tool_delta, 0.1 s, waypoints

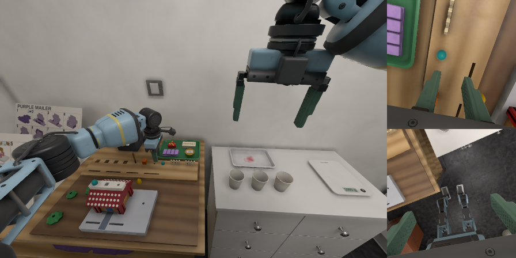R 149 138 258, 0 100 0, 98 0 -21, 110. L -175 482 506, 0 100 -1, -7 -1 -100, 32. Base. Camera 579, 0 54 84, 100 0 0

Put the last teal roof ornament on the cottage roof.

R500500500 L516478529501501499500 B500500500
